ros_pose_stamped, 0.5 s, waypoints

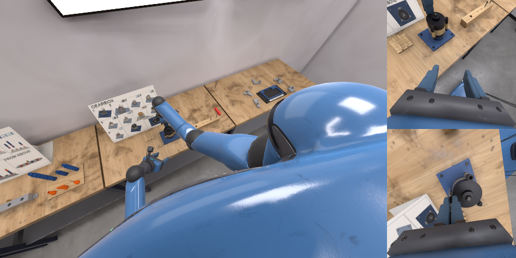R 616 -91 109, 0 0 -100, -97 25 0, 7. L 393 19 136, 39 -52 -76, -80 -60 0, 60. Base. Camera 89 -32 881, 45 -24 -86, -47 -88 0
right_pose: {position: {x: 0.6159, y: -0.0911, z: 0.1088}, orientation: {x: 0.612, y: -0.791, z: 0.000, w: 0.003}}
right_gripper: {position: 0.0073}
left_pose: {position: {x: 0.3934, y: 0.0194, z: 0.1359}, orientation: {x: 0.841, y: -0.418, z: 0.308, w: 0.153}}
left_gripper: {position: 0.0597}
base: {forward: 0.0000, left: 0.0000, turn_left: 0.000}

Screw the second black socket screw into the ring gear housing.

right_pose: {position: {x: 0.6170, y: -0.0903, z: 0.1084}, orientation: {x: 0.066, y: -0.998, z: -0.001, w: 0.002}}
right_gripper: {position: 0.0002}
left_pose: {position: {x: 0.3939, y: 0.0196, z: 0.1356}, orientation: {x: 0.841, y: -0.418, z: 0.307, w: 0.154}}
base: {forward: 0.0002, left: 0.0000, turn_left: 0.000}
